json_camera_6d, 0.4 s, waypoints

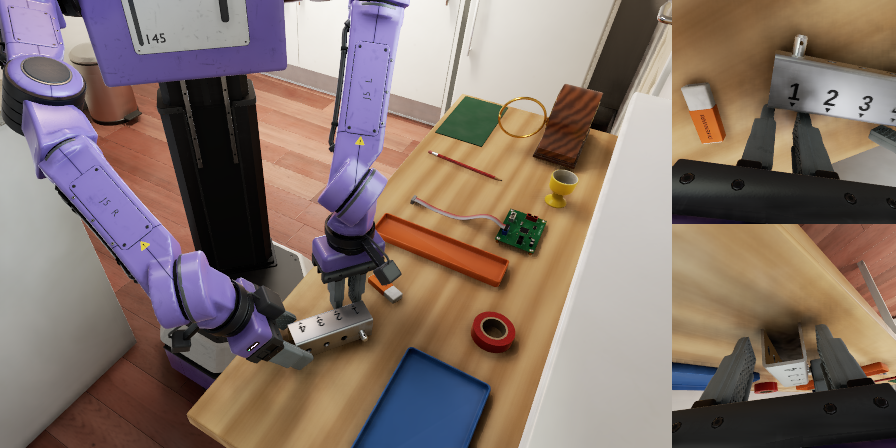R -63 167 709, 53 45 72, -38 -63 67, 62. L 15 117 767, -3 77 63, -92 22 -32, 21. Camera 631, 1 -73 -68
{"right": {"position": [-0.063, 0.167, 0.709], "rotation": [-0.755, 0.635, 0.163, -0.385, -0.631, 0.674], "gripper": 0.062}, "left": {"position": [0.015, 0.117, 0.767], "rotation": [0.387, 0.595, -0.705, -0.922, 0.225, -0.317], "gripper": 0.021}}

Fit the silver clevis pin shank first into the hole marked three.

{"right": {"position": [-0.063, 0.168, 0.710], "rotation": [-0.756, 0.634, 0.163, -0.384, -0.631, 0.674], "gripper": 0.030}, "left": {"position": [0.015, 0.117, 0.767], "rotation": [0.387, 0.595, -0.705, -0.922, 0.224, -0.317], "gripper": 0.021}}
